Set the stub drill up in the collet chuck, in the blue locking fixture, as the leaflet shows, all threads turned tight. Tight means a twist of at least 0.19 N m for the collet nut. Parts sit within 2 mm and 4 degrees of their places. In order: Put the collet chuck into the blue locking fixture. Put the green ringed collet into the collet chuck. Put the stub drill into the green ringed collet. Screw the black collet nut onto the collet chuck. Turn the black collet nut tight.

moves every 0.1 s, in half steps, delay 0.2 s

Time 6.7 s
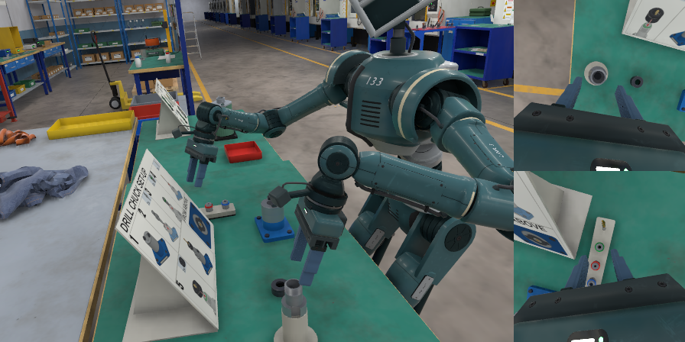C523 R437622525471593478441501581042e502597589 L505609395468595496488500599062e593580384

R498500501
hold
L497504499
L488518496
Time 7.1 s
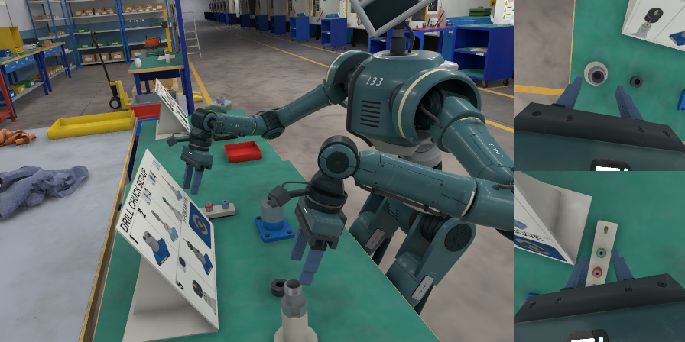C523 R435625523471594480442500582042e501597585 L505609395468595496488500599062e593580384

L478534493501500502500
L478548493
L485552495
L492542496
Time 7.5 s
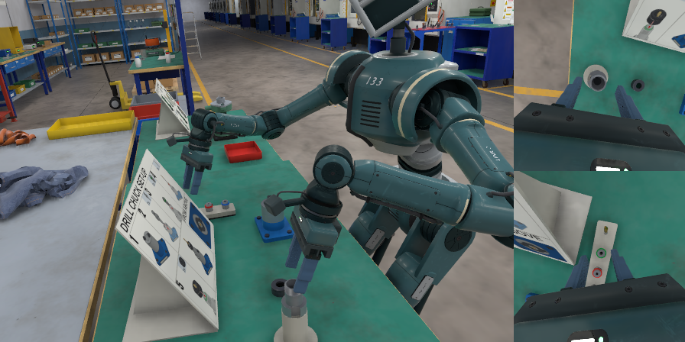C523 R435625523471594480442500582042e501597585 L502614394468595496488500599062e591582385

L497528499
L500514500
hold
hold
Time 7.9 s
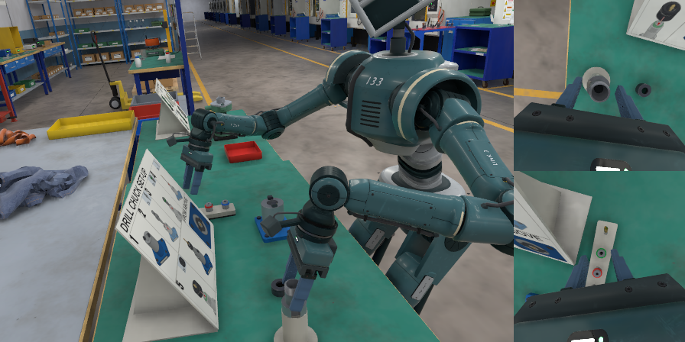C523 R435625523471594480442500582042e501597585 L500622394468595496488500599062e591586386

hold
L500500500500500500460
L500500500500500500460
L500500500500500500460
L500500500500500500460
L500500500500500500460
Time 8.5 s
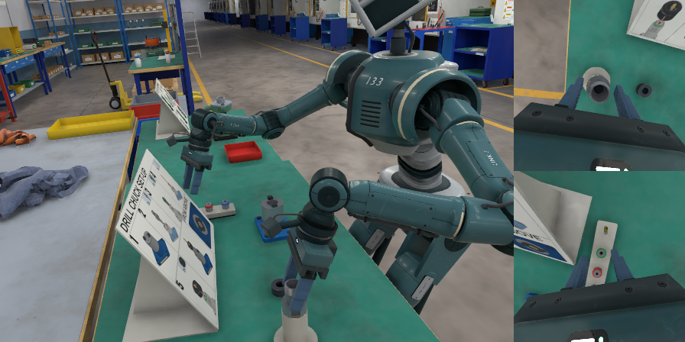C523 R435625523471594480442500582042e501597585 L500622394468595496488500599057e591586386

L500500500500500500466
hold
hold
L500490500
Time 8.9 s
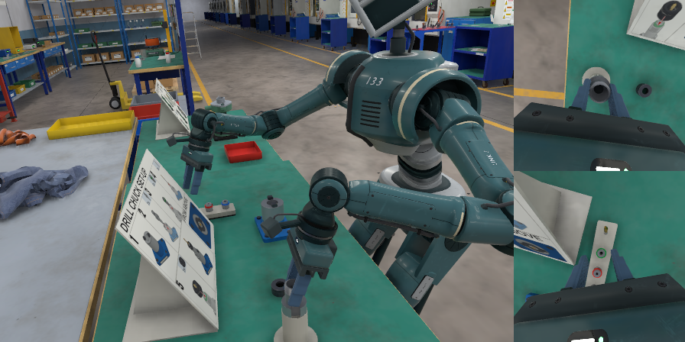C523 R435625523471594480442500582042e501597585 L500622394468595496488500599032e591586386

L500474500
L497444499
L500416500
L500394506
L499388520500498500500
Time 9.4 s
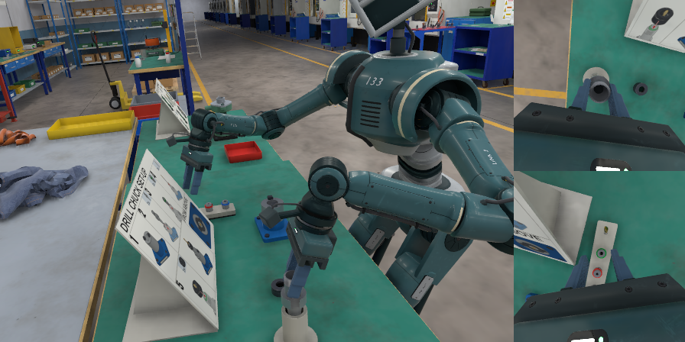C523 R435625523471594480442500582042e501597585 L500615394468595496488500599032e590585386

L497398544500496500500e448478498
L494418572e448470498
L496442593501496502500e446470503
L494464606501494502500e444472505
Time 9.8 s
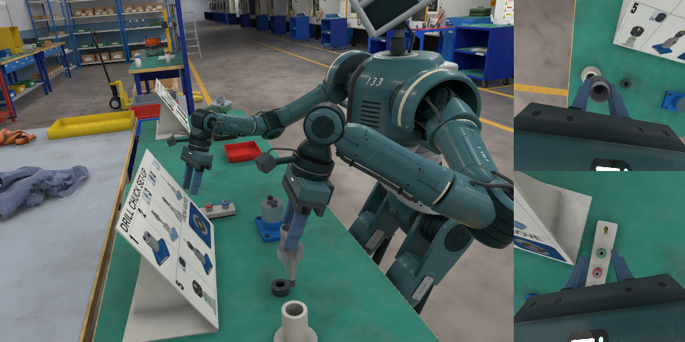C523 R435625523471594480442500582042e501597585 L500594400468595496486500599032e581580385

L494480611500494500500e438472510
L494486613500496500500e435472513
L495488615500496500500e427470520
L495488615500494500500e422460526
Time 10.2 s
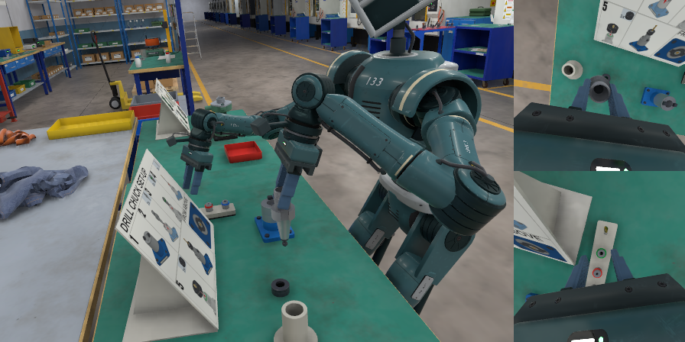C523 R435625523471594480442500582042e501597585 L498587422468595494482500598032e569574386

L493486615500494500500e419448534
L495486615501494502500e420442542
Re500502500 L494486613503494501500e424438549
L494486613502494499500e426428559
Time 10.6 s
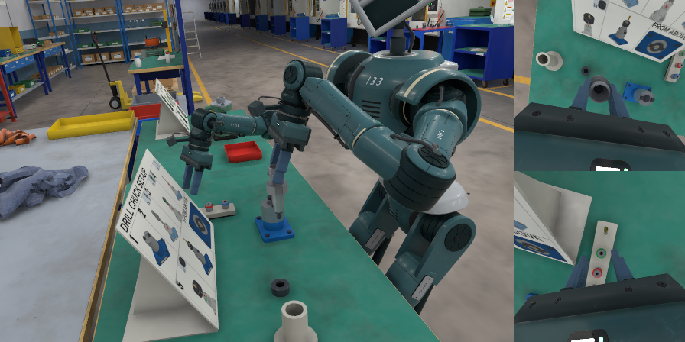C523 R435625523471594480442500582042e501597585 L497585447469595493478501598032e553565392

L494486613500496500500e431420568
L494486613500496500500e438420576
L494492613501494502500e440438586
L494504613e440468592
